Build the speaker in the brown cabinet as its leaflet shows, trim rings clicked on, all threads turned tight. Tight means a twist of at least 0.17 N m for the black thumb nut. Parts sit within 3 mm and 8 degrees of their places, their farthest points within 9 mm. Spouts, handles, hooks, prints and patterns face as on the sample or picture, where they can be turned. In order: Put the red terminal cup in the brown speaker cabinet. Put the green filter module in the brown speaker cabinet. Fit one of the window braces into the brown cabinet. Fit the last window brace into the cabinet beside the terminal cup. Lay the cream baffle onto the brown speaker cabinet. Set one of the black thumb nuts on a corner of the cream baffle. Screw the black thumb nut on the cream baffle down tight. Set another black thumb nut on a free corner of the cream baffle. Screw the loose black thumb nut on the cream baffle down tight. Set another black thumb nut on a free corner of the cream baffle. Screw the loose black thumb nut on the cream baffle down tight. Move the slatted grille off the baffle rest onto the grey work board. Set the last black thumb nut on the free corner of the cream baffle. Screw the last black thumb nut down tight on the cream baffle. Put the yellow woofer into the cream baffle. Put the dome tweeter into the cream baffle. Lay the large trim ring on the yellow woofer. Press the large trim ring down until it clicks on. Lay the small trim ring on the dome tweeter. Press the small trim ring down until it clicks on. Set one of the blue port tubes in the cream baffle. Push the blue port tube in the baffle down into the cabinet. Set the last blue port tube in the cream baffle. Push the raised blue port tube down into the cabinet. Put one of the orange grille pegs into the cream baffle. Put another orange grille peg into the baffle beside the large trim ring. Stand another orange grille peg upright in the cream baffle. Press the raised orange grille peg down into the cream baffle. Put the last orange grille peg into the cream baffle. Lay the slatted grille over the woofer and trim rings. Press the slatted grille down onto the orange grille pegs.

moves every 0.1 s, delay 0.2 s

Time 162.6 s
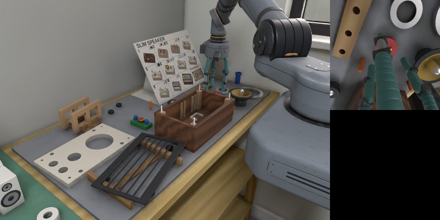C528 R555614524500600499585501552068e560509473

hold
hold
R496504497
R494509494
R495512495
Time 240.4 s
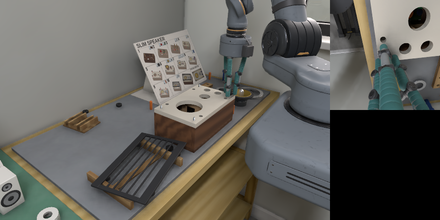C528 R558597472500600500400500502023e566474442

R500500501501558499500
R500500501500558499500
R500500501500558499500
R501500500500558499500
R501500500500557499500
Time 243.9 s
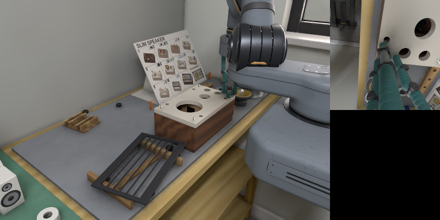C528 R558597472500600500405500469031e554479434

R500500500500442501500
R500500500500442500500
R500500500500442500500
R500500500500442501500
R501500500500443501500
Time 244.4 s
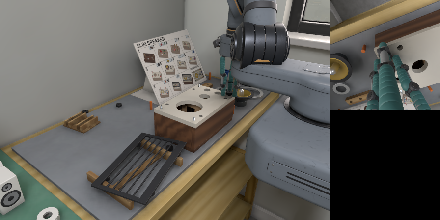C528 R559597472501600500482500402031e555478436

R501500500500443501500
R500500500500442501500
R500500500499442500500
R500500500499442500500
R500500499500442501500
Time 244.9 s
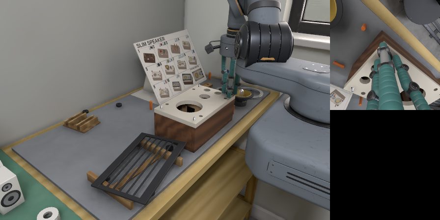C528 R559597472500600501578500437031e557476437

R500500500500442501500
R500500500500442501500
R500500500499442501500
R501500500499442500500
R501500500500442500500
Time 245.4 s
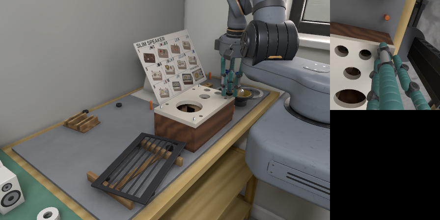C528 R558597472500600500592500539031e559475439

R500500500500442501500
R500500500500443501500
R500500500500443501500
R500500500500442500500
R500500500500442500500
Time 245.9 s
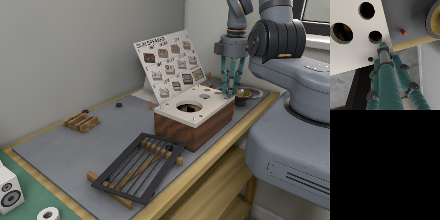C528 R559597472500600500509500600031e561474440

R500500500499442501500
R500500500499442501500
R501500500500442501500
R500500500500445500488
R500500500500463500500
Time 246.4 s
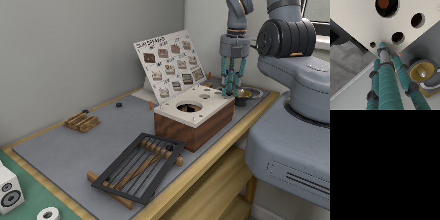C528 R559597472500600500417500555031e565474442

R500500500500482500500
hold
hold
R500500500500500500500
R501500500500500500495
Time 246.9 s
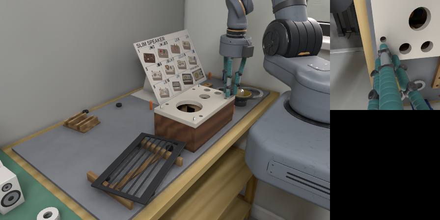C528 R558597472501600500400501500024e566474442

hold
hold
R501500500500524500500
R501500500500548500500
R501500500500556500500
R501500500500554500500
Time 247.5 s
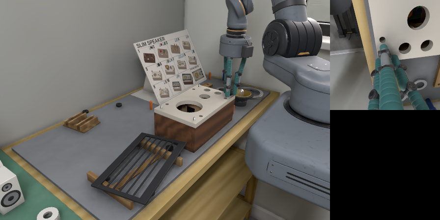C528 R558597472500600500401500513023e566474442

R500500500500554499500
R500500500500556499500
R500500500500558499500
R500500500500558499500
R500500500500558499500
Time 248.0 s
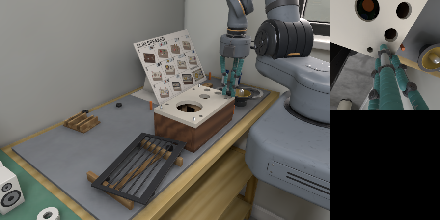C528 R559597472500600500460500592023e563474441

R500500500500558499500
R500500500500558499500
R500500500500557499500
R499500500500557499500
R499500500500558499500
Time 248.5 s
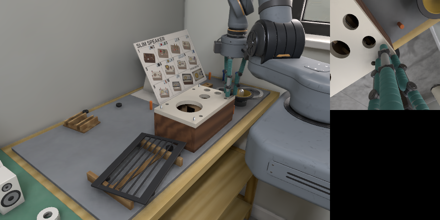C528 R559597472499600500562500578023e561474440

R499500500500558499500
R499500500500558499500
R499500501500558499500
R499500501500558499500
R499500501500557500500
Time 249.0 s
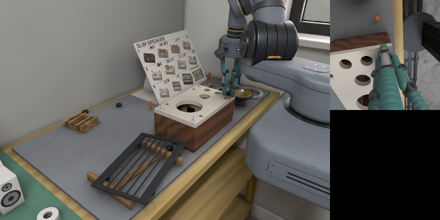C528 R559597472500600500598500482023e558475438

R499500501500557500500
R500500501500558499500
R500500501500558499500
R500500501500558499500
R500500501500557499500
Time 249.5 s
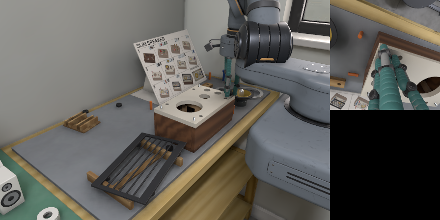C528 R559597472500600500531500405023e556477437

R500500501500557499500
R500500501500558499500
R500500500500558499500
R500500500500556499510
R500500500499541499508
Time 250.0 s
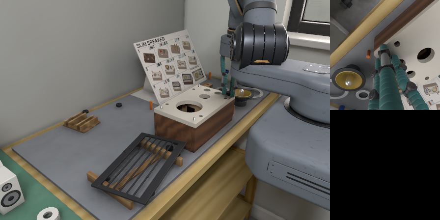C528 R559597472499600500431500427023e555478435

R500500500499520499500
R500500501500489499500
R500501500500460500500
R500500500500445500500
R500500500500442500500
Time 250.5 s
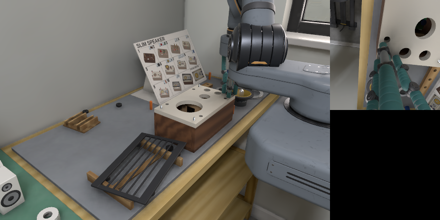C528 R559597472500600500405500470031e554479434

R500500500500442501500
R500500500500442501500
R500500500500442501500
R500500500500442500500
R500500499500442500500
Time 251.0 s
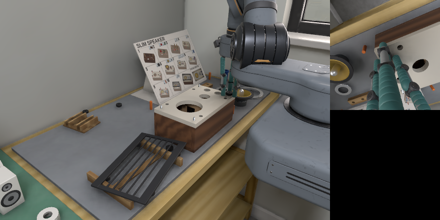C528 R559597472500600500479500402031e555478436

R500500500499442501500
R500500500499442501500
R501500500500443501500
R500500500500442501500
R500500500500442501500
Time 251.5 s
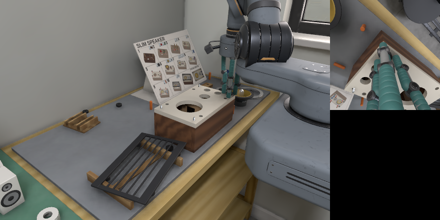C528 R559597472500600500576500435031e557476438

R500500500500442500500
R500500500500442500500
R500500500500442501500
R501500500499442501500
R501500500499442500500
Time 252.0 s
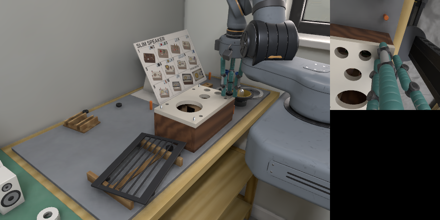C528 R558597472501600500593499536031e559475439

R500500500500442500500
R500500500500442501500
R500500499499442501500
R500500500500443501500
R500500500500443501500
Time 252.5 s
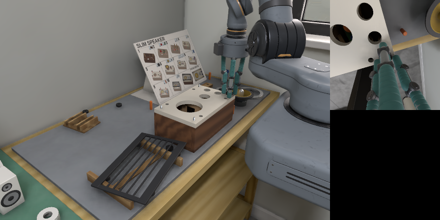C528 R559597472500600500512500599031e561474441

R500500500500442500500
R500500500500442500500
R500500500500442501500
R500500500499443501488
R501500500500459500500
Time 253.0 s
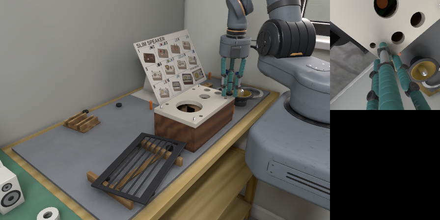C528 R559597472501600500418500558031e564474441

R500500501500479500500
R500500500500492500500
hold
hold
hold
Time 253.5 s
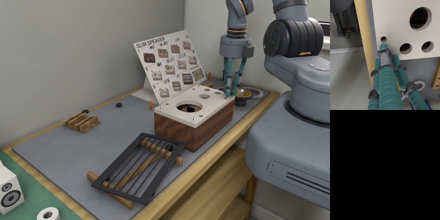C528 R559598472501600500400501499024e566474442

R500500500500500500506
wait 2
R500500500500524500500e504500500
R500500500500548500500
R500500500500558500500
R500500500500556500505
R500500500500478500500
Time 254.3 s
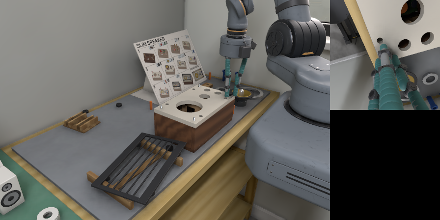C528 R559598472500600500405500532023e567474442

hold
hold
hold
hold
R501500500500500500490
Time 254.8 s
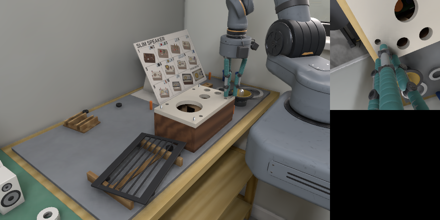C528 R558598472500600500406500534023e567474442

hold
hold
hold
R500500500500503500500
R500500500500509500500
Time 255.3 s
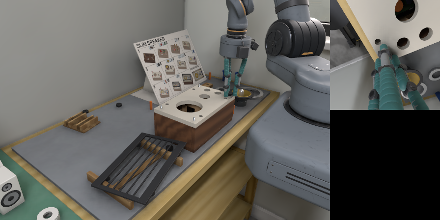C528 R558598472500600500406500534023e567474442

R500500500500514500500
R501500500500515500500
R501500500500513499500
R501500500500510499500
R500500500500507499500
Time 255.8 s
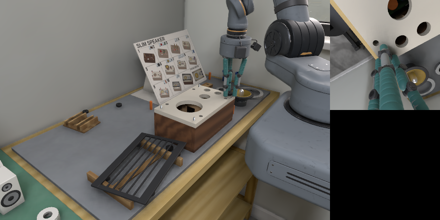C528 R558598472500600500413500549022e567474442

R500500500500506500500
R501500500500506500500
R501500500500506499500
R501500500500505499500
R500500500500504500500
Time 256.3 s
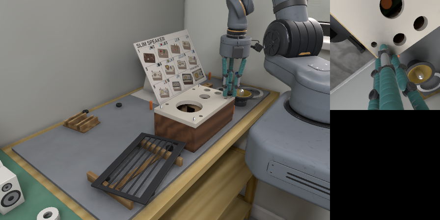C528 R558598472500600500419500559022e566474442

R500500500500503500500
R500500500500503500500
hold
R500500500500500500500
hold
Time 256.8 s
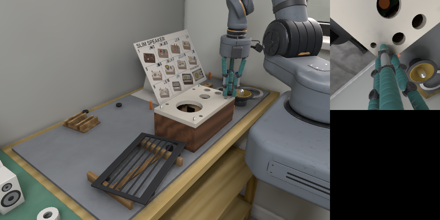C528 R558598472500600500422500563022e566474442

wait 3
R500500500500502500500
R500500500500505500500
R500500500500507500500
R500500500500508500500
hold
hold
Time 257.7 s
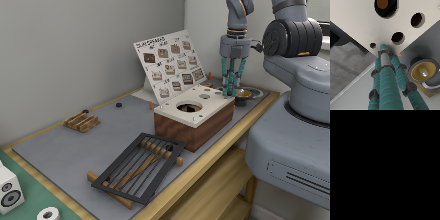C528 R558598472500600500425500567022e566474442

R500500500500502500510
hold
hold
hold
hold
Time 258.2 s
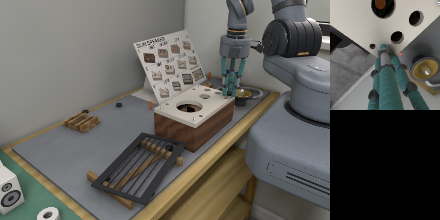C528 R558598472500600500429500570027e566474442

hold
R500498500
R500488500
R498476501
R489468503500502501500
R478468505501504502511
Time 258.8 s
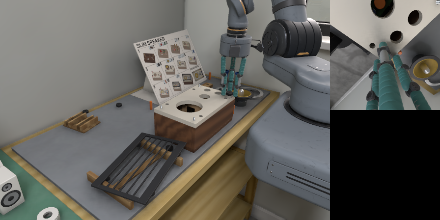C528 R558596472500600500429500570033e567473440

R465483509501507502500
R455501512501509503500
R449511514501510504500
R449512514502511505500
R450511513502510505500
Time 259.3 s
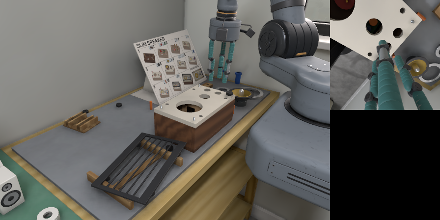C528 R545585476496600502436496577044e562471434

R451511512502510505500
R450512513502510505500
R450512514501510505500
R450511514501510505500
R451511514501510506500
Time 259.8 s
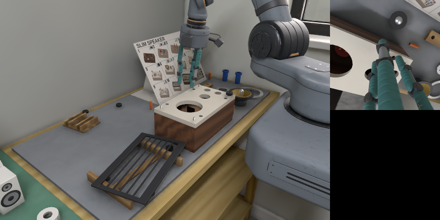C528 R518591483489599506452490587044e546478441

R450511513502510506500
R450512513502510506500
R450512513501510506500
R450511514501510506500
R450511514501510506500
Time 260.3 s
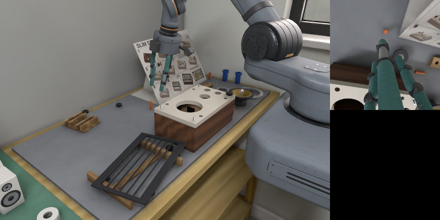C528 R491597490482598509470486594044e530487446

R450511514501510506500
R451513514500510506500
R454515514500509506500
R462520512501507505500
R470525510501505503500
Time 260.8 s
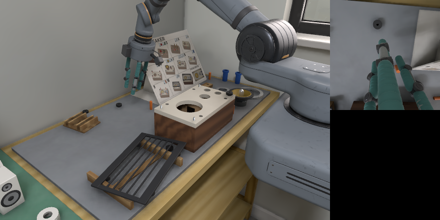C528 R464603497475596513490484598044e516502449

R480525508
R488522506
R496513504
hold
hold
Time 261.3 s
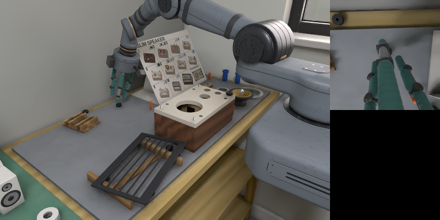C528 R450615501472595514498484599044e507521451

R500499500500500501500
hold
hold
R498507503
R496514506
